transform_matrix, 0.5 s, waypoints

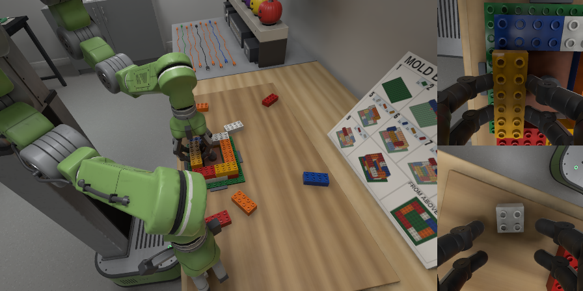R 377 -408 859, 0 0 -100, -43 90 0, 50, tips 18 -33 146, 18 33 147, -18 33 147, -18 -33 147. L 372 -106 871, 0 1 -100, 100 6 0, 25, tips 18 19 145, 18 -21 145, -18 -21 146, -18 20 145. Base. Camera 439 -561 1356, 1 70 -72, 99 -10 -9
right matrix: -0.901 -0.435 0.002 0.377 -0.435 0.901 0.003 -0.408 -0.003 0.002 -1.000 0.859; gripper: 0.050; thumb: 0.018 -0.033 0.146; index: 0.018 0.033 0.147; middle: -0.018 0.033 0.147; ring: -0.018 -0.033 0.147
left matrix: -0.059 0.998 0.000 0.372 0.998 0.059 0.005 -0.106 0.005 0.001 -1.000 0.871; gripper: 0.025; thumb: 0.018 0.019 0.145; index: 0.018 -0.021 0.145; middle: -0.018 -0.021 0.146; ring: -0.018 0.020 0.145
base: 0.000 0.000 0.000

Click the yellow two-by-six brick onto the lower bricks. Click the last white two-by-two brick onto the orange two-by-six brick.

right matrix: -0.906 -0.423 -0.004 0.376 -0.423 0.906 0.000 -0.408 0.004 0.002 -1.000 0.859; ring: -0.018 -0.032 0.147
left matrix: -0.060 0.998 -0.002 0.371 0.998 0.060 -0.003 -0.106 -0.003 -0.002 -1.000 0.861; gripper: 0.010; thumb: 0.018 -0.010 0.129; index: 0.018 0.022 0.119; middle: -0.018 0.024 0.118; ring: -0.018 -0.024 0.118
